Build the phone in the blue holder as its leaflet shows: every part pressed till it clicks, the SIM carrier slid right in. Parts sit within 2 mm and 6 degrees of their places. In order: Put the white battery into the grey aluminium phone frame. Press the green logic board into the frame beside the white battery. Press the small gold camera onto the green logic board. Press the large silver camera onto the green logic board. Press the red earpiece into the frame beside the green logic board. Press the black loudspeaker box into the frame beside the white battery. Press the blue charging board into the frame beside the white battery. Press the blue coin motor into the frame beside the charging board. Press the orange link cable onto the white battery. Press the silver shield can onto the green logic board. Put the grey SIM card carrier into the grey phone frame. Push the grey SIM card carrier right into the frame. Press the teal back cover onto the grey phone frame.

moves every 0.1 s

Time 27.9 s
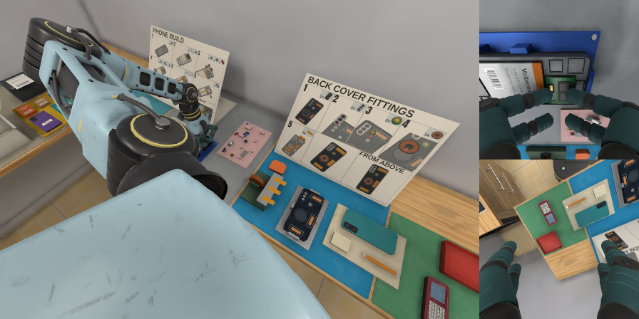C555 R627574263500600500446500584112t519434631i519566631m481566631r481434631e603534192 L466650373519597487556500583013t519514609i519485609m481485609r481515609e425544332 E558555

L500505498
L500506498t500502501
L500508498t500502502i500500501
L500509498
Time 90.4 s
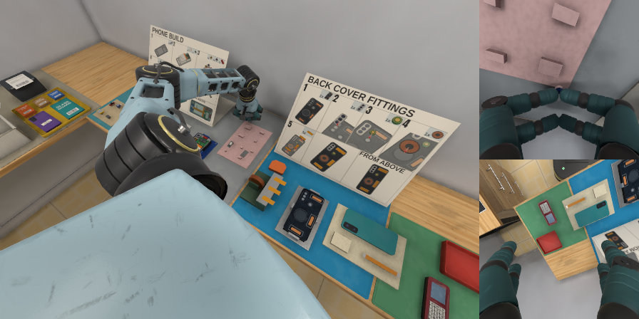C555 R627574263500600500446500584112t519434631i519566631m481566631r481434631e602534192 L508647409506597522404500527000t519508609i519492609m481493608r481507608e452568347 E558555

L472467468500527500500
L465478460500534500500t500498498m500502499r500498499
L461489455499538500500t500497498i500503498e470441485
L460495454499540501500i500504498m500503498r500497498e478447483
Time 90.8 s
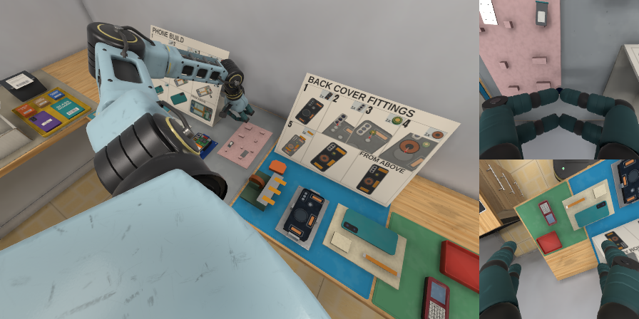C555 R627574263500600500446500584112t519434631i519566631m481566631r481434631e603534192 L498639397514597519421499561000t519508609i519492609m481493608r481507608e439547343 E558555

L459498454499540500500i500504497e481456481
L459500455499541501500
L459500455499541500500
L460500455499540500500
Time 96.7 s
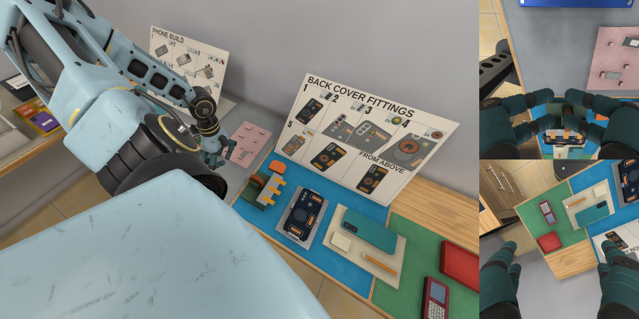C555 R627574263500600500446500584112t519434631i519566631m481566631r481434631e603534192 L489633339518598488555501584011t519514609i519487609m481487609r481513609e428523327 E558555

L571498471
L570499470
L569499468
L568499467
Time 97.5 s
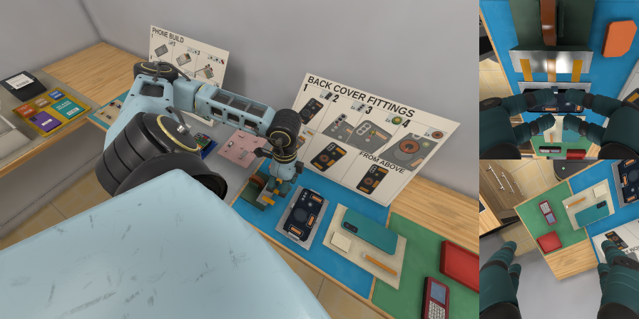C555 R627574263500600500446500584112t519434631i519566631m481566631r481434631e603534192 L538633317518597487555500584011t519514609i519487609m481487609r481513609e452568347 E558555

L564499458
L563499456
L561500455
L560500453
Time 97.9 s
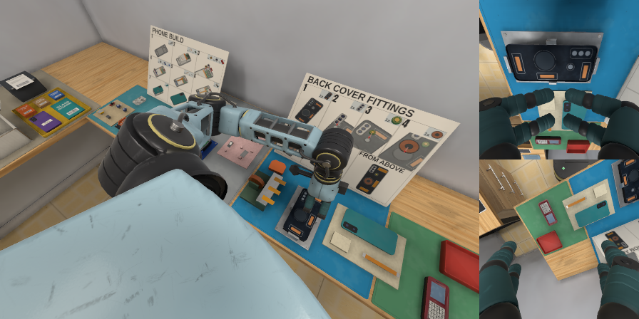C555 R627574263500600500446500584112t519434631i519566631m481566631r481434631e602534192 L558632304518598488554500584011t519514609i519487609m481487609r481513609e478585343 E558555

L559500452
L558501451
L556502450
L555505449
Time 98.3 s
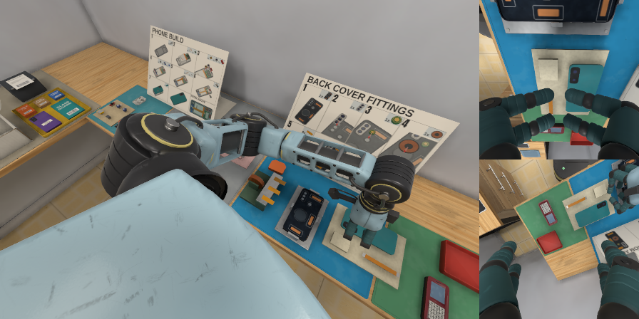C555 R627574263500600500446500584112t519434631i519566631m481566631r481434631e602534192 L581633285518598488554501584011t519514609i519487609m481487609r481513609e503590332 E558555

L553509449
L549516452
L542525457
L530531467
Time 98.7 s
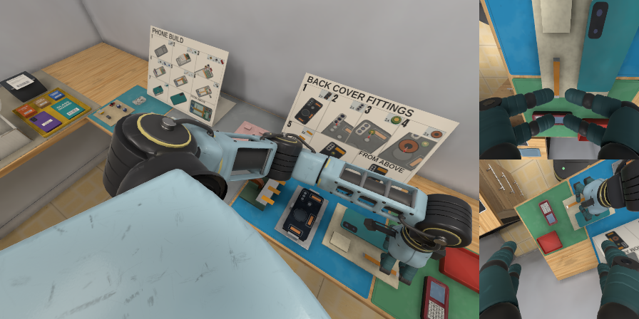C555 R627574263500600500446500584112t519434631i519566631m481566631r481434631e602534192 L599639269518598488554501584011t519514609i519487609m481487609r481513609e520590315 E558555

L518533480
L508529491
L503522498
L500514500
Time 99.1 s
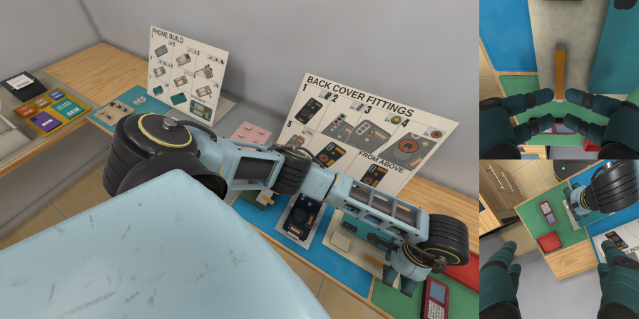C555 R627574263500600500446500584112t519434631i519566631m481566631r481434631e602534192 L603649265518598488555500584011t519514609i519487609m481487609r481513609e524591307 E558555

hold
hold
hold
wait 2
L498500501
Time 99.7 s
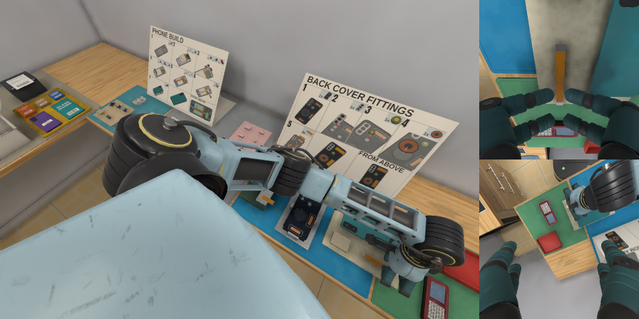C555 R627574263500600500446500584112t519434631i519566631m481566631r481434631e602534192 L603650265519597488555500584011t519514609i519487609m481487609r481513609e524591306 E558555

L498500502
hold
hold
hold
L498503501
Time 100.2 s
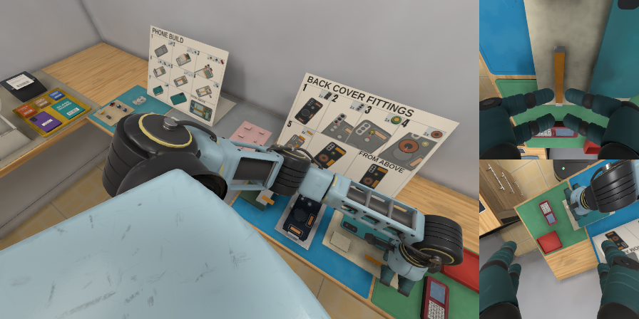C555 R627574263500600500446500584112t519434631i519566631m481566631r481434631e602534192 L602650265519597488555500584011t519514609i519487609m481487609r481513609e523591307 E558555

L498507501
L498509501
L499508500
L499506500
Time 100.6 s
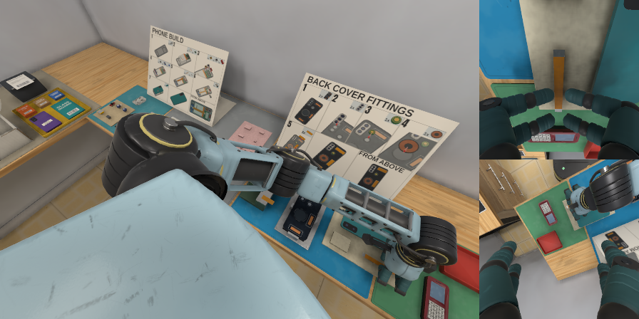C555 R627574263500600500446500584112t519434631i519566631m481566631r481434631e602534192 L602652266519597488555500584011t519514609i519487609m481487609r481513609e523592306 E558555

L498505500t500495500i500505500m500505500r500495500
hold
Lt500495500i500505500
Lt500495500i500505500m500505500r500495500
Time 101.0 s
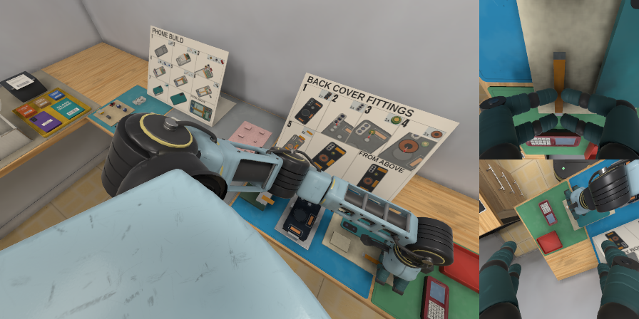C555 R627574263500600500446500584112t519434631i519566631m481566631r481434631e602534192 L602654266519597488555500584002t519509609i519491609m481491609r481509609e523592306 E558555

L499499500t500495500i500505500m500505500r500495500
Lt500499498i500502498m500501499r500499499
Lt500499498
L499497500
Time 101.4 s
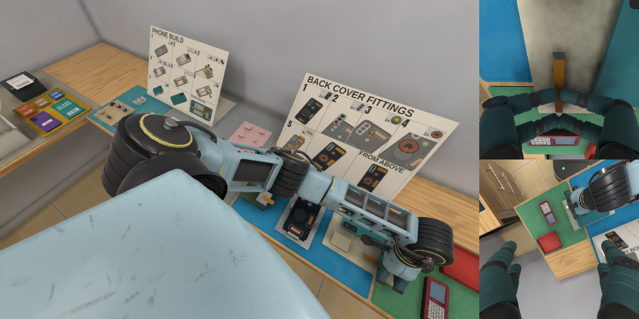C555 R627574263500600500446500584112t519434631i519566631m481566631r481434631e602534192 L602654266519597488555500584001t519508610i519491610m481493609r481507609e523592306 E558555

L499491500t500499499
L498482501500501500500
L495474502
L487465508500504500500
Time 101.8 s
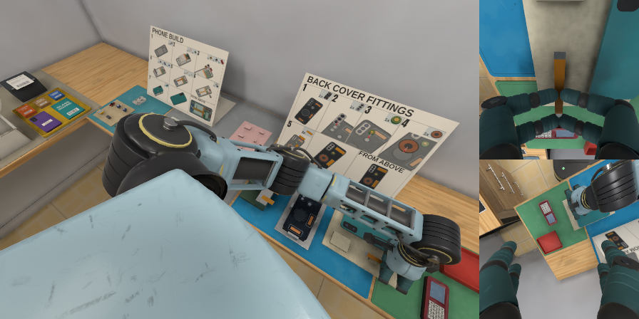C555 R627574263500600500446500584112t519434631i519566631m481566631r481434631e602534192 L602649266519597488555500583001t519509609i519491609m481493608r481507608e523591308 E558555

L476459515500507500500
L461462525500512500500
L448469533500515500500
L440479538500517501500
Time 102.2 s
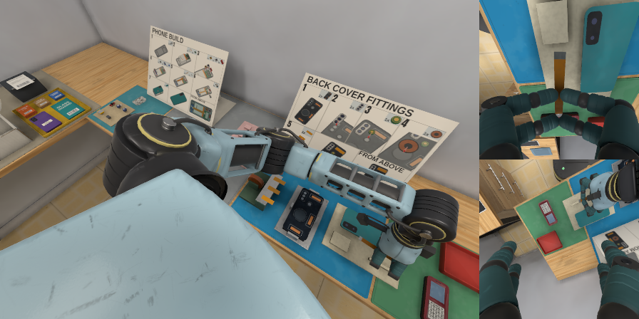C555 R627574263500600500446500584112t519434631i519566631m481566631r481434631e602534192 L590636273518597486565499576001t519509609i519491609m481493608r481507608e515590322 E558555

L436487540500519501500
L435494541500520502500
L435497541500520501500
L435499541500519502500
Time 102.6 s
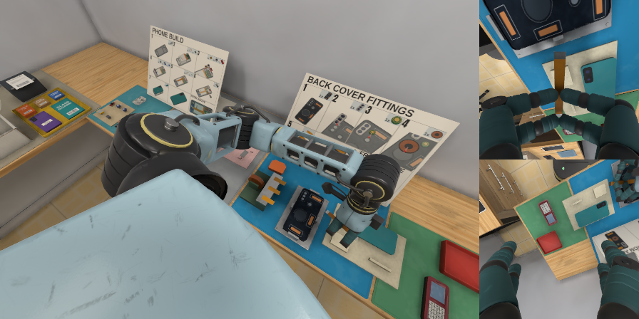C555 R627574263500600500446500584112t519434631i519566631m481566631r481434631e602534192 L568633287515597482580499559001t519509609i519491609m481493608r481507608e496588337 E558555

L435500541500519501500
L435501540500520502500
L435500540500520501500
L435500540500520501500
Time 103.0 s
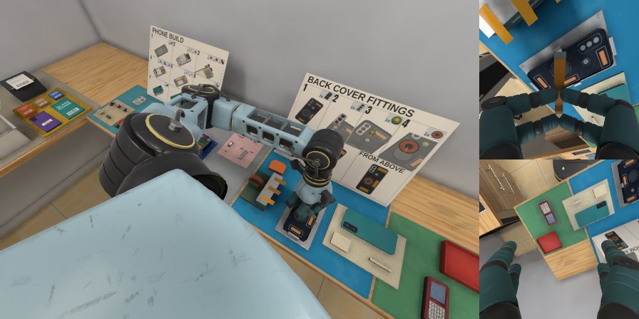C555 R627574263500600500446500584112t519434631i519566631m481566631r481434631e602534192 L546633301510597479592499539001t519509609i519491609m481493608r481507608e472580347 E558555

L436500541500519501500
L436500540500519501500
L436500541500519501500
L435500540500520501500
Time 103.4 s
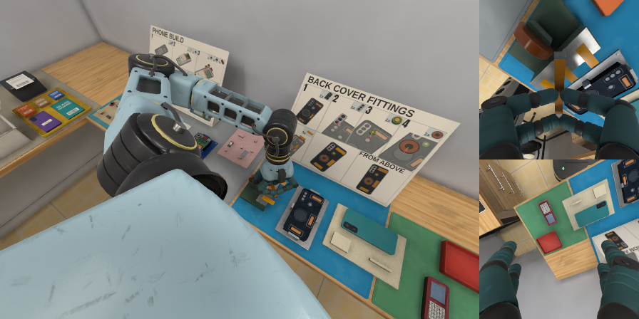C555 R627574263500600500446500584112t519434631i519566631m481566631r481434631e603534192 L523633315505597478599499517001t519509609i519491609m481493608r481507608e448562347 E558555

L435500540500520501500
L436499540500519501500
L436499540501519501500
L436499540501519501500e476458475
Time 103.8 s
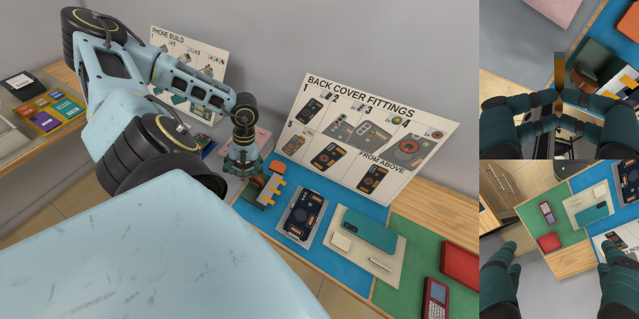C555 R627574263500600500446500584112t519434631i519566631m481566631r481434631e603534192 L500633330499597477600499493001t519509609i519491609m481493608r481507608e434541340 E558555

L437499540501519501500
L437500540500519500500
L436502539500519500500
L437505539500520501500
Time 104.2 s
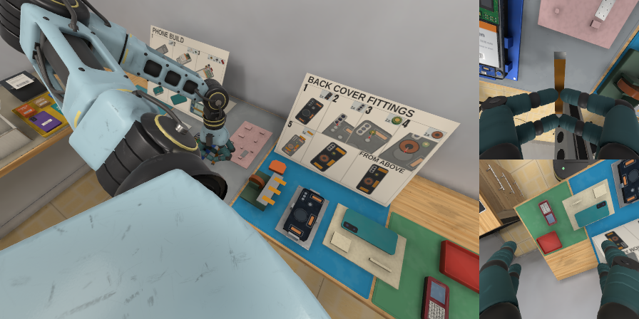C555 R627574263500600500446500584112t519434631i519566631m481566631r481434631e603534192 L477633344494597478595499470001t519509609i519491609m481493608r481507608e428529331 E558555

L438508538501519501500
L443515535501518501500
L450521530501515501500
L465526521501511501500
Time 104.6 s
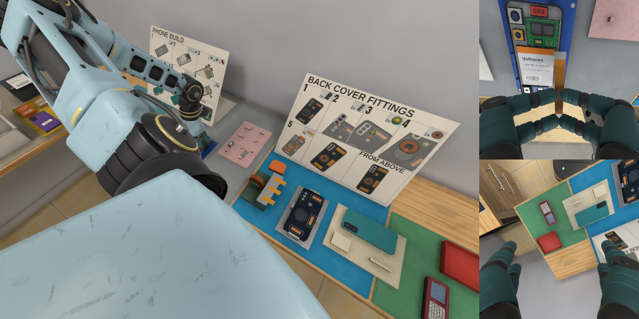C555 R627574263500600500446500584112t519434631i519566631m481566631r481434631e603534192 L457638357490597480587499451001t519509609i519491609m481493608r481507608e427528330 E558555

L478528512501507501500
L490523505
L496516501
L500508499500501500500
